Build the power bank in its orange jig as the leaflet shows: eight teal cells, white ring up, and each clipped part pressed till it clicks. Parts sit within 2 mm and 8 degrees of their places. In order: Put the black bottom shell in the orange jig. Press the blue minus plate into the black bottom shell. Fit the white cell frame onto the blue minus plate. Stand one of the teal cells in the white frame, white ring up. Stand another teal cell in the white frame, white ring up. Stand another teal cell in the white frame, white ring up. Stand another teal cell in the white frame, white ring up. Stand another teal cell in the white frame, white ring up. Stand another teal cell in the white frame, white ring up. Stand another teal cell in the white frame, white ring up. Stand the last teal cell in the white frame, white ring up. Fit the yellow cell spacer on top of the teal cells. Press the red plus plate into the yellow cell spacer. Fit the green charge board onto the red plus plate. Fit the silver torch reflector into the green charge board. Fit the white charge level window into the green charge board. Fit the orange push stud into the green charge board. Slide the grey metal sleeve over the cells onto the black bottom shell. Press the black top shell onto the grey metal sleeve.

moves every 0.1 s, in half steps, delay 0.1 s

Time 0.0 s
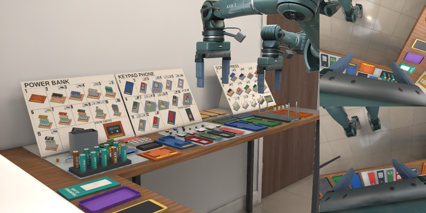C510 R604549596500600501428501431110e655506649 L540535525500600500428500431110e579478461

hold
R510500509
R526500525
R544500545
R561500559
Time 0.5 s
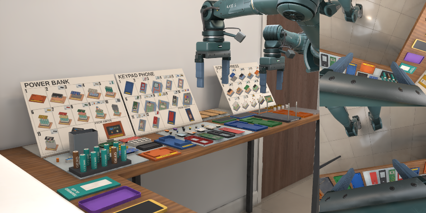C510 R609549601500600501428500431110e661507654 L540535525500600500428500431110e579478461

R570500566
R572500566
R571500568
R571500568
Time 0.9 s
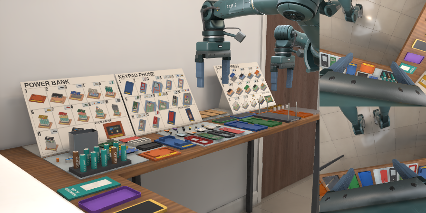C510 R627549618500600500428500431110e680509665 L540535525501600500428501431110e579478461

R566500565
R561500559
R549500548
R535500534
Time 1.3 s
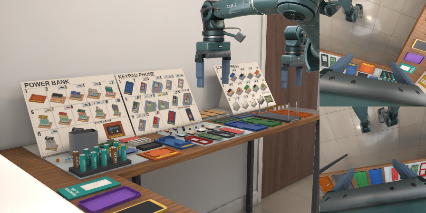C510 R638549629500600500428500431110e699511670 L540535525500600500428500431110e579478461

R520500518
R507500506
hold
hold
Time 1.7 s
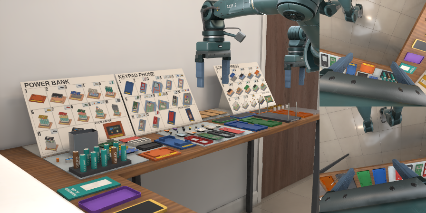C510 R641549631500600500428500431110e703511670 L540535525500600500428500431110e579478461

hold
hold
L500504500502498499500
L498512499505494497500e496518493
R500500500 L498518501508492494500e493530488
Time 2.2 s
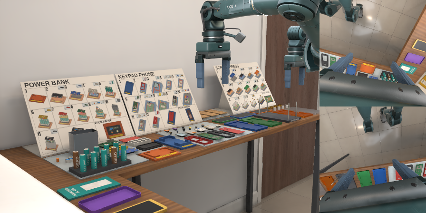C510 R641549631500600500428500431110e703511670 L540536525501600502429502429110e579480460

L497526505510490492500e488540489
L499532510511486490500e484550490
L501540519514486487500e479560493
L501546527514486485500e476568496
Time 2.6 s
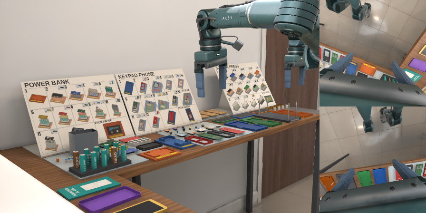C510 R641549631500600500428500431110e703511670 L539543528509599511437514424110e575491458

L504550538515488483500e472574503
L511552552513490481500e464578518
L518552567511492480500e459578529
L524550581509494482500e456580542
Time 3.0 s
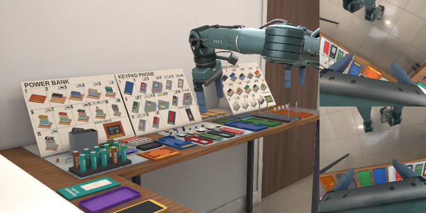C510 R641549631500600500428500431110e703511670 L542556541523595523448532421110e568508462

L529542594508498484500e454574556
L537536605506502485500e455562569
L544526611501506488500e453546585
L549518612498508491500e457534594
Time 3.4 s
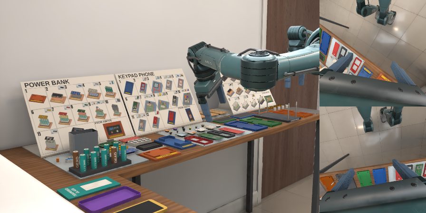C510 R641549631500600500428500431110e703511670 L550563562533591525450539423110e557522478

L554510609497512497500e461520601
L558504604493512502500e466502607
L557498598492512508500e472486606
L556494587490512514500e481476607
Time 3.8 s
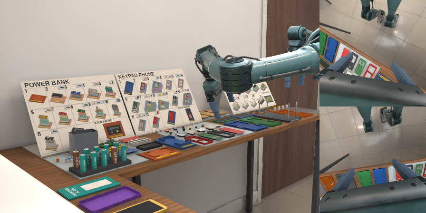C510 R641549631500600500428500431110e703511670 L562564585534593517442534426110e549523502

L551490575489512518500e488466600
L545490565491512520500e496460594
L537490555490510522500e503456585
L532490545492506523500e506456574
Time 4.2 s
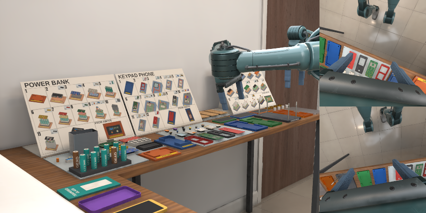C510 R641549631500600500428500431110e703511670 L573562600520598506432518429110e548515523

L525490538494504521500e511456561
L517490529495504519500e513460553
L513490522495504517500e512466540
L508494517496502514500e509474527
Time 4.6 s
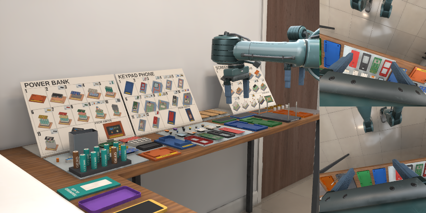C510 R641549631500600500428500431110e703511670 L577560607505600501428504431110e551506535

L503496511497500510500e506484516
L503498505e504492509
hold
L500500500
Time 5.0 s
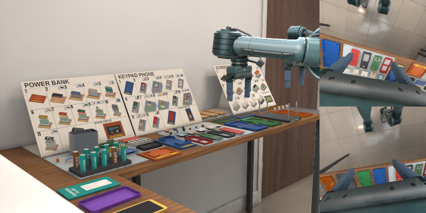C510 R641549631500600500428500431110e703511670 L578560609500600500428500431110e552504538

hold
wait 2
B501503500
B503506499
B506510499
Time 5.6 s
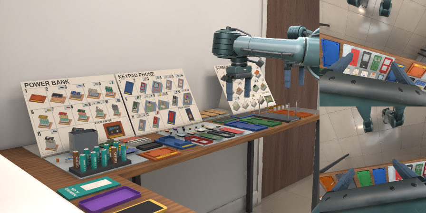C510 R639549631500600500428500431110e702511670 L576560608500600500428500431110e551504537

B508514499
B509517499
B510520498
B512523498
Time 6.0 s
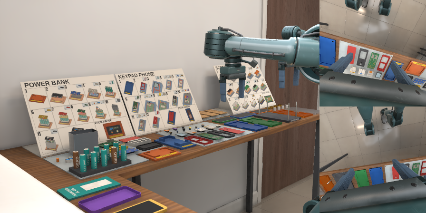C510 R631549629500600500427500431110e694511667 L567560606500600500427500431110e542504536

B514525498
B516528497
B517530497
B517532497
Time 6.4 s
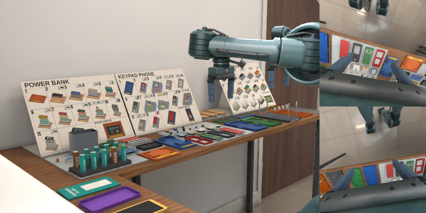C510 R619549626500600500427500432110e681511664 L556560604500600500427500432110e529504533

B518534497
B519536497
B520537497
B520537497
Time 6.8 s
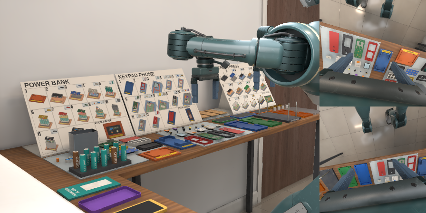C510 R602549621500600500426500432110e665511659 L539560600500600500426500432110e511504530

B520537497
B520538496
B520538496
B520537497
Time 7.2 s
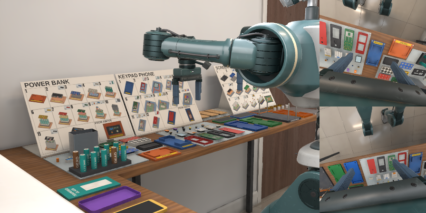C510 R585549617500600500425500433110e648511654 L521560596500600500425500433110e493504526

B520535497
B519534497
B517532497
B516531497
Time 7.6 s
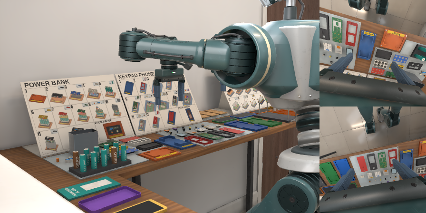C510 R569549613500600500425500434110e632511650 L505560593500600500425500434110e476504524

B515529497
B514526498
B513523498
B511520498
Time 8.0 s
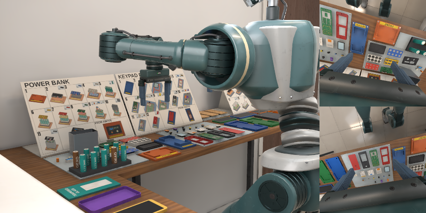C510 R556549611500600500424500435110e620511646 L492560591500600500424500435110e463504522

B509517499
B507514499
B506510499
B504506499
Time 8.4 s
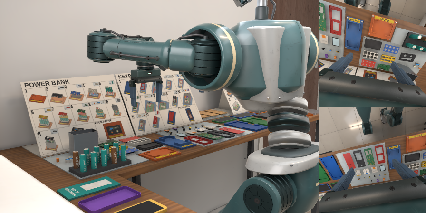C510 R549549609500600500424500435110e613511645 L485560590500600500424500435110e456504520

B502503500
hold
hold
hold
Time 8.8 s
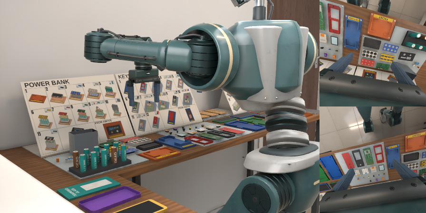C510 R549549609500600500424500435110e613511645 L484560590500600500424500435110e455504520

hold
L502520499
L504544499
L504568499
L506582500500500500496
